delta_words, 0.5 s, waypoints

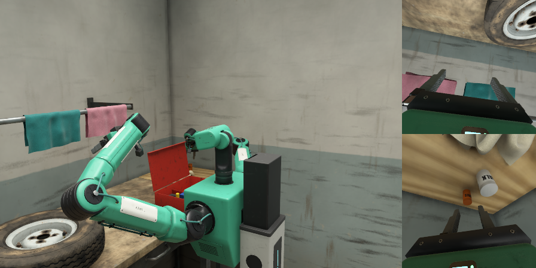R -88 552 2164, -6 87 49, -99 0 -13, 45. L -392 271 1252, -73 50 46, -53 1 -85, 110. Base. Camera 656, 0 17 98, 100 2 0

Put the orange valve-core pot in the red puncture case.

R left 1 down 61 away 31 tipaway 0 close 3 L right 0 tipaway 0 B500500500
